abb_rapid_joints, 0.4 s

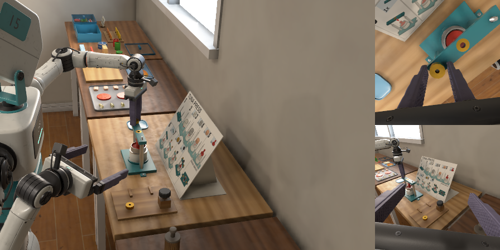R joints -1 55 53 133 -59 76 -2, 346 -249 1255, 56 80 -23, 77 -60 -21, 128. L joints 113 67 -109 87 -81 93 -8, 472 440 1027, 0 0 -100, -45 -89 0, 39. Torso joints 394. Base. Camera 368 -1322 1926, 16 87 -46, 99 -15 6
T_ROB_R: MoveAbsJ [-0.6,55.3,53.2,133.2,-58.8,76.5,-1.6], vmax, fine, tool0;
T_ROB_R: g_MoveTo 128.0;
T_ROB_L: MoveAbsJ [113.0,66.7,-108.9,86.7,-81.2,92.8,-8.1], vmax, fine, tool0;
T_ROB_L: g_MoveTo 39.2;
Set_torso [394.0];
Set_base [0.0,0.0,0.0];

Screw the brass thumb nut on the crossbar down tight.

T_ROB_R: MoveAbsJ [-0.5,55.5,53.2,133.2,-58.8,76.4,-1.6], vmax, fine, tool0;
T_ROB_L: MoveAbsJ [115.0,66.1,-111.5,86.5,-80.4,92.1,43.6], vmax, fine, tool0;
